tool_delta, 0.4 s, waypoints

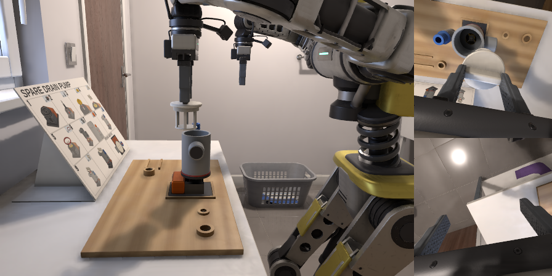R 132 70 1111, 0 100 0, -9 0 -100, 110. L -44 74 643, 0 100 0, -2 0 -100, 53. Base. Camera 1130, 1 26 97, 100 -2 0

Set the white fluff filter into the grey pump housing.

R501500499500500500500 L521462511500501491487 B500500500
